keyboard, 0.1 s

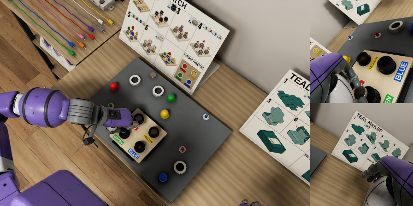R 180 719 17, 0 100 0, 77 0 63, 96, tips 15 -12 123, 21 106 124, 4 106 125, -13 107 122. L -114 924 319, 0 100 0, -97 0 -26, 10, tips 18 -29 106, 18 -64 108, 7 -45 65, -10 -42 58. Base. Camera 987, 0 91 42, 100 0 0

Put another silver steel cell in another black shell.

L> x4
